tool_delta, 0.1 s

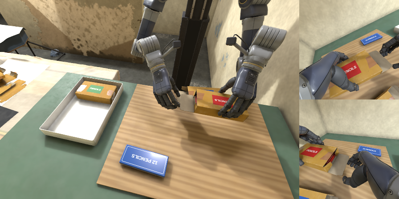R 124 431 400, 62 78 -12, -20 1 -98, 42, tips 15 19 124, 21 75 126, 4 75 125, -12 76 122, -27 78 109. L 272 393 355, -27 96 9, 23 -3 97, 86, tips 15 4 124, 21 -97 125, 4 -97 125, -13 -97 121, -28 -96 106. Base. Camera 547, 2 74 68, 100 -3 0

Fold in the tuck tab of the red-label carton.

R515499490500496500499t500500501i500499500m500500500r500500500l500500500 L500500500500500500485t499481502i500510501m500503500r500502500l500502501 B500500500
